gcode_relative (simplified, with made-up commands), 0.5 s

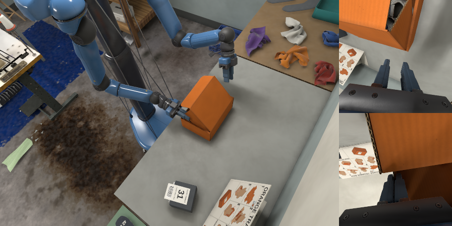R 498 -113 964, 99 3 -10, -3 100 -2, 6. L 585 149 1065, 32 -37 -87, 11 93 -36, 28. Base. Camera 901 -555 2030, -41 32 -85, 79 59 -15

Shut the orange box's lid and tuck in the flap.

T1 G91 G1 X0.0 Y0.0 Z0.0 A0.0 B0.0 C0.0 S0.0
T2 G91 G1 X3.2 Y-96.0 Z-32.4 A-2.3 B6.6 C-0.8 S28.5
